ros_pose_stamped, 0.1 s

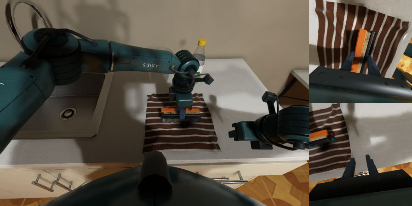R 350 -271 983, 43 0 -90, 0 -100 0, 32. L 461 -102 965, 0 -8 -100, -100 1 0, 38. Base. Head 0 48. Camera 108 0 1403, 67 0 -74, 0 -100 0
right_pose: {position: {x: 0.3504, y: -0.2709, z: 0.9825}, orientation: {x: -0.976, y: 0.001, z: -0.219, w: 0.001}}
right_gripper: {position: 0.0318}
left_pose: {position: {x: 0.4606, y: -0.1016, z: 0.9651}, orientation: {x: 0.704, y: -0.709, z: 0.030, w: 0.030}}
left_gripper: {position: 0.0380}
base: {forward: 0.0000, left: 0.0000, turn_left: 0.000}
head: {pan: 0.002, tilt: 0.838}

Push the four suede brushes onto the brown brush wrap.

right_pose: {position: {x: 0.3503, y: -0.2708, z: 0.9824}, orientation: {x: -0.976, y: 0.001, z: -0.219, w: 0.001}}
left_pose: {position: {x: 0.4616, y: -0.1016, z: 0.9611}, orientation: {x: 0.704, y: -0.709, z: 0.030, w: 0.030}}
left_gripper: {position: 0.0335}
base: {forward: 0.0002, left: 0.0002, turn_left: 0.000}
head: {pan: 0.002, tilt: 0.836}
